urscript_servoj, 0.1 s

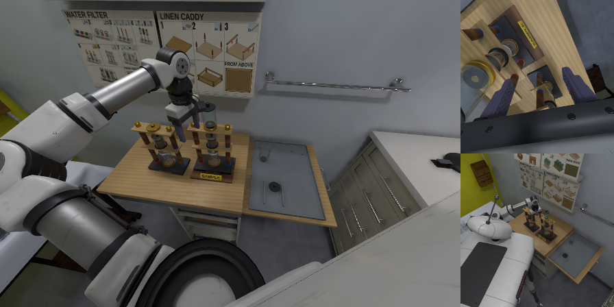R joints -49 107 77 103 70 98 80, 707 -49 318, 1 0 -100, -67 74 0, 76. Torso joints 681. Base. Head -21 47. Camera 244 -28 673, 64 -24 -73, -36 -93 0
servoj([-0.8506, 1.8731, 1.3377, 1.8035, 1.2250, 1.7173, 1.3929])
rq_move(80)
set_torso([0.681])
set_base([0.000, 0.000, 0.0000])
set_head([-0.3667, 0.8203])

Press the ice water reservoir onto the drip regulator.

servoj([-0.7842, 1.8657, 1.3338, 1.9245, 1.2037, 1.6817, 1.3149])
